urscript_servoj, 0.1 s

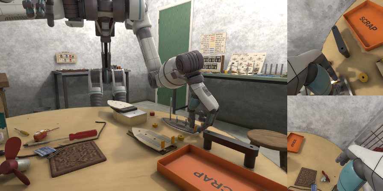R joints 81 58 -51 131 -127 93 -120, 613 -212 423, 0 0 -100, 100 0 0, 119, tips 21 -14 152, 30 130 154, 6 130 155. L joints 36 12 -4 94 -2 -95 37, 688 305 36, -25 -12 -96, -77 -58 28, 2, tips 21 -42 153, 24 -74 155, 9 -54 93. Torso joints 503. Base. Camera 1236 -54 291, -95 25 -21, 25 97 0
servoj([1.4108, 1.0124, -0.8945, 2.2857, -2.2106, 1.6247, -2.0895]) # right
rq_move(0) # right
set_thumb([0.021, -0.014, 0.152]) # right
set_index([0.030, 0.130, 0.154]) # right
set_middle([0.006, 0.130, 0.155]) # right
servoj([0.6270, 0.2111, -0.0648, 1.6382, -0.0409, -1.6502, 0.6498]) # left
rq_move(250) # left
set_thumb([0.021, -0.042, 0.153]) # left
set_index([0.024, -0.074, 0.155]) # left
set_middle([0.009, -0.054, 0.093]) # left
set_torso([0.503])
set_base([0.000, 0.000, 0.0000])

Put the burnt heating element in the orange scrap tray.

servoj([0.6273, 0.2103, -0.0666, 1.6386, -0.0476, -1.6527, 0.6545]) # left
set_thumb([0.021, -0.043, 0.152]) # left
set_index([0.024, -0.073, 0.155]) # left
set_middle([0.008, -0.054, 0.093]) # left
set_base([0.000, 0.000, 0.0001])
